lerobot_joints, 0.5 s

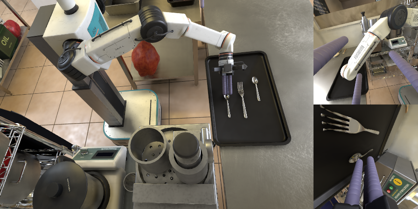R joints 108 -14 6 58 -27 -95 10, 730 -253 49, 0 -82 -58, 87 -29 40, 15. L joints 136 43 31 98 60 -75 87, 601 75 359, -7 -100 -7, -100 6 3, 116. Torso joints 761. Camera 567 -784 940, -18 47 -86, 98 3 -19
{"right_j1.pos": 108.0, "right_j2.pos": -14.1, "right_j3.pos": 6.4, "right_j4.pos": 57.7, "right_j5.pos": -26.6, "right_j6.pos": -94.5, "right_j7.pos": 10.2, "right_grip.pos": 13, "left_j1.pos": 135.9, "left_j2.pos": 42.7, "left_j3.pos": 31.4, "left_j4.pos": 98.0, "left_j5.pos": 60.3, "left_j6.pos": -74.6, "left_j7.pos": 87.0, "left_grip.pos": 100, "t1.pos": 761.4}

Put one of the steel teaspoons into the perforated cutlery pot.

{"right_j1.pos": 106.0, "right_j2.pos": -13.9, "right_j3.pos": 5.6, "right_j4.pos": 57.0, "right_j5.pos": -27.5, "right_j6.pos": -93.1, "right_j7.pos": 10.4, "right_grip.pos": 39, "left_j1.pos": 135.9, "left_j2.pos": 42.7, "left_j3.pos": 31.4, "left_j4.pos": 98.0, "left_j5.pos": 60.3, "left_j6.pos": -74.6, "left_j7.pos": 87.0, "left_grip.pos": 100, "t1.pos": 761.4}
